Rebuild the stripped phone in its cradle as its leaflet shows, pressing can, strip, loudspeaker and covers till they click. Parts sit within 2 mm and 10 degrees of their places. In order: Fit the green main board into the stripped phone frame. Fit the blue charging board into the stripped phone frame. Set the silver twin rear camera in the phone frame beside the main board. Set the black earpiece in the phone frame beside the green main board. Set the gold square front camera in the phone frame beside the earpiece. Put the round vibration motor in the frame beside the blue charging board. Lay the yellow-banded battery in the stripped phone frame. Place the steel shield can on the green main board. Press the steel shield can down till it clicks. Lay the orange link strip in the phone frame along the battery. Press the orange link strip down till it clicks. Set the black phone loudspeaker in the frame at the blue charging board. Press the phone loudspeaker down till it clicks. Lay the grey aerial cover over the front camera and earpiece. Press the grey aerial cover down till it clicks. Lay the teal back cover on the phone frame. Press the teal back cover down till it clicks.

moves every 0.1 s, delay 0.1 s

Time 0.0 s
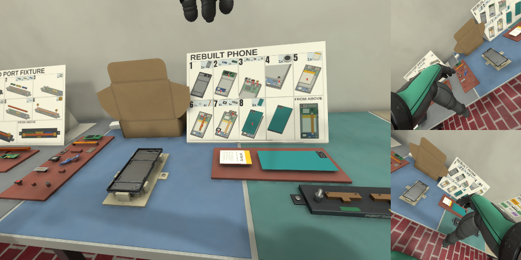C528 R496493285500600501520499598096t515488623i521606624m504606625r487607622l472604602e566483244 L392492298500600501480501402096t515512623i521394624m504394625r487393622l472396602e376505219 E513503

hold
E510507
E535524
E565544
E585558
E586558
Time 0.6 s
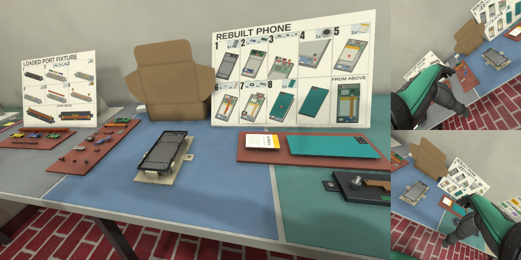C533 R506491285500600501535499594096t515488623i521606624m504606625r487607622l472604602e569481234 L405490314500600501465501406096t515512623i521394624m504394625r487393622l472396602e377503238 E522509

E564543
hold
hold
hold
hold
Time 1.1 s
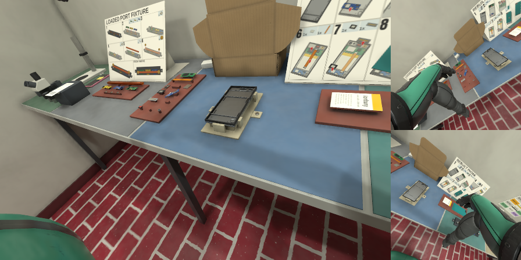C539 R522488283500600501557499582096t515488623i521606624m504606625r487607622l472604602e569478216 L432487336500600501442501418096t515512623i521394624m504394625r487393622l472396602e385500270 E538520

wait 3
E490499
E465494
E433488
E406483
E394481
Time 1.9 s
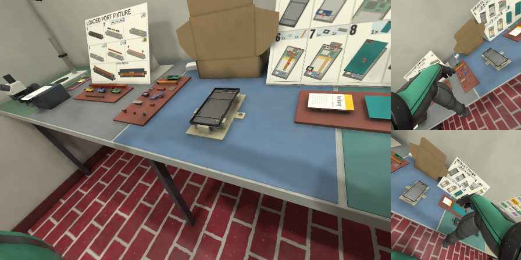C540 R515488285500600501548500588096t515488623i521606624m504606625r487607622l472604602e570478225 L420487328500600501452501412096t515512623i521394624m504394625r487393622l472396602e381500257 E531519

E403483
E431488
hold
hold
hold
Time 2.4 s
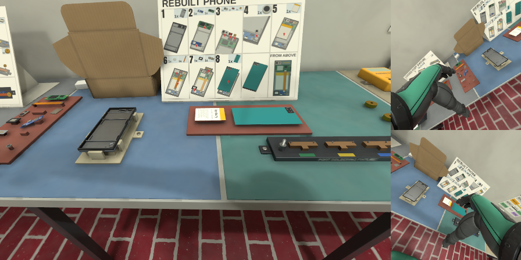C540 R489488286500600501507499600096t515488623i521606624m504606625r487607622l472604602e563478253 L384488286500600501492501400096t515512623i521394624m504394625r487393622l472396602e378500205 E505514

hold
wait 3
Rm500498500
Ri498500500m500481499r500489501l500498501
Ri496500500m500456485r500458494l502476507
Ri495500500m502444462r502436467l506446496
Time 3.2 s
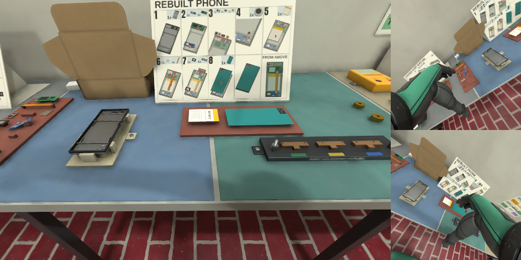C540 R488489286500600501506499600092t515488623i519606624m504585623r487591622l472598605e563478254 L384488285500600501493501400096t515512623i521394624m504394625r487393622l472396602e378500204 E504514

Rm502458456r503448447l507438468
Ri498500500m502482468r502476456l504462454
Rm501496486l502488462
Rm500499494l500500484
Ri500499500m500500496r500501495l501500494
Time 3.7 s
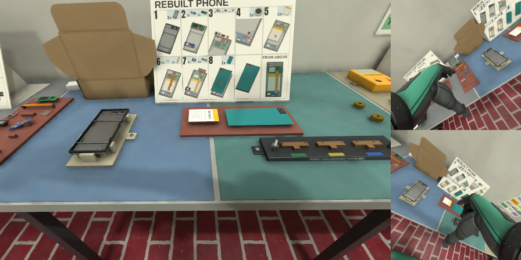C540 R488488286500600501506499600072t515488623i516605624m506544578r490540571l478539563e563478254 L384488285500600501493501400096t515512623i521394624m504394625r487393622l472396602e378500204 E504514

R500506505t500506501i499494501m500500497
R501516512t500511501i499489501
R502528521t500512501i500485498r500500499
R503537529499499500500t500511499i500486493
R503542533t500511494i500487486
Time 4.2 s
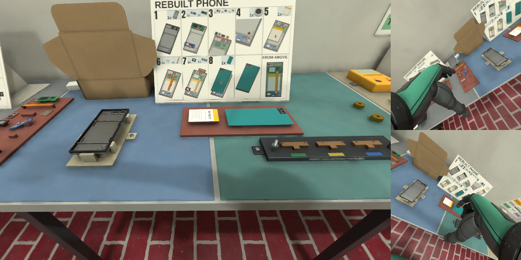C540 R488497293500600500506500600053t515499624i515590624m506544575r490540566l479539559e565482257 L384488285500600501493501400096t515512623i521394624m504394625r487393622l472396602e378500204 E504514

R503542533t500513486i501489485
R502542533500499500500t500511484i501491490 L500499499
R502543533t501509488i501497496
R503543533t500504494i500498499
R503543532500499500500t500503498
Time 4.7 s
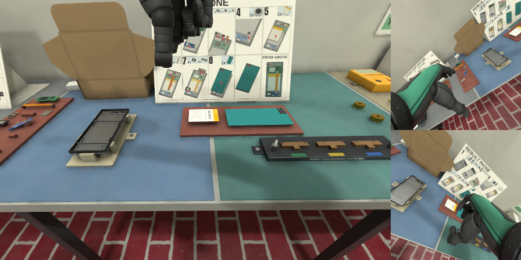C540 R490523313500600499504501600027t516517607i516576608m506544575r490540566l479539559e570496267 L384488285500600501493501400096t515512623i521394624m504394625r487393622l472396602e378500204 E504514

R502540526t500501499i501497499m500500499
R501536519t500503500i501495499m500500498r500500498l500501499
R501529512t500501500i500499500m500499500r500500499l500500501
R501522507500500501500i499502501m500500501l500500501e503508503
R500513503m500500501r500500501e503502500
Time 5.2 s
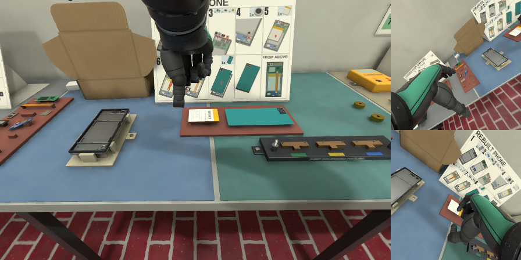C540 R491541322500600498503502600023t516520607i517572607m506543574r490540565l479539559e571503271 L384488285500600501493501400096t515512623i521394624m504394625r487393622l472396602e378500204 E504514

Re500500500
hold
hold
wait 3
R501499500
hold
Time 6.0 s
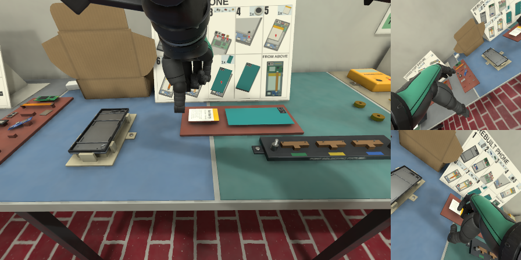C540 R491543323499600498503502600025t516519607i516575608m506544574r490540566l479539560e571504271 L384487284500600501493501400096t515512623i521394624m504394625r487393622l472396602e378500203 E504514

hold
hold
B500502500
B500508500
B501515500
B502522500
